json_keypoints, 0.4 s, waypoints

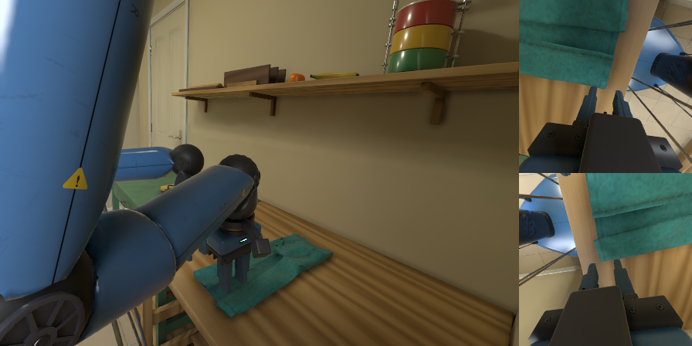R 268 -101 82, 8 7 -99, 100 5 8, 30. L 259 46 77, 8 -7 -99, -100 -4 -8, 30. Base. Camera 6 -446 397, 65 73 -21, 75 -65 8
{"right": {"points": [258.3, -109.7, 201.0, 243.2, -102.3, 79.6, 292.8, -99.7, 83.8]}, "left": {"points": [249.0, 54.6, 196.7, 233.9, 44.6, 75.4, 284.1, 46.8, 79.5]}, "base": [0.0, 0.0, 0.000]}

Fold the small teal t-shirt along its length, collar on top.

{"right": {"points": [249.4, -111.4, 187.3, 232.3, -103.5, 65.7, 287.0, -103.0, 70.4]}, "left": {"points": [248.4, 53.6, 188.7, 231.4, 45.1, 67.1, 285.7, 45.5, 71.7]}, "base": [-0.1, 0.0, 0.000]}
